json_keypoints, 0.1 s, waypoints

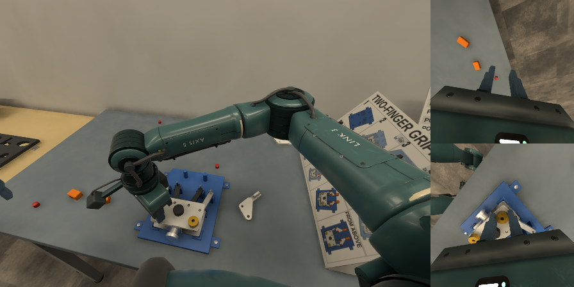R 369 52 68, 0 0 -100, 85 52 0, 25. L 430 349 170, 0 0 -100, -48 88 0, 31. Base. Head -17 40. Camera 110 -25 484, 73 -22 -64, -29 -96 0
{"right": {"points": [369.1, 51.9, 187.6, 349.5, 40.2, 67.7, 387.7, 63.4, 67.5]}, "left": {"points": [430.0, 349.5, 290.4, 417.6, 371.9, 170.4, 442.1, 326.8, 170.5]}, "base": [0.0, 0.0, 0.000], "head": [-0.294, 0.701]}

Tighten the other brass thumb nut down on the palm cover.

{"right": {"points": [370.1, 50.7, 187.8, 351.6, 50.3, 67.9, 387.5, 51.4, 67.8]}, "left": {"points": [430.0, 349.0, 290.5, 417.9, 372.0, 170.6, 442.1, 326.7, 170.5]}, "head": [-0.291, 0.701]}
